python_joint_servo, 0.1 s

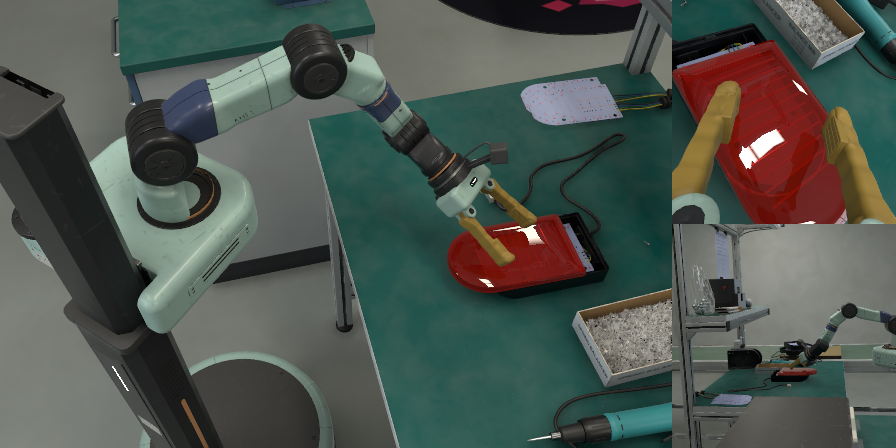R joints 40 63 87 74 -42 142, 314 -406 80, -1 -84 -54, -100 -1 4, 70. Torso joints 677. Camera -340 -560 908, 51 37 -78, 54 -84 -4
arm.servo_j([0.705, 1.096, 1.518, 1.283, -0.738, 2.484])
arm.gripper.move(0.070)
torso.move(0.677)

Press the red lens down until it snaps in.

arm.servo_j([0.711, 1.147, 1.446, 1.314, -0.725, 2.491])
